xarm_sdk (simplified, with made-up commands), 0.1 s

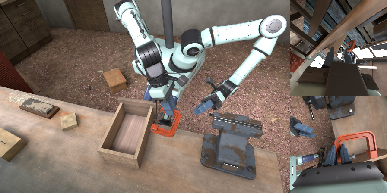R 329 290 119, -2 35 -94, 97 23 6, 17. L 183 348 5, 97 -26 1, 15 57 81, 30. Camera 672 488 589, -52 -48 -71, -61 79 -9
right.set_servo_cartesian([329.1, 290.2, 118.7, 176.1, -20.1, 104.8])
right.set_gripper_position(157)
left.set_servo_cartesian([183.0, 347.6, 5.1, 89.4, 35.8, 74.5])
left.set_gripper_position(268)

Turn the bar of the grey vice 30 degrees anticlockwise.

right.set_servo_cartesian([355.9, 254.6, 168.4, 173.3, -19.5, 107.8])
right.set_gripper_position(0)
left.set_servo_cartesian([172.1, 374.6, 34.1, 103.1, 29.8, 80.5])
left.set_gripper_position(281)
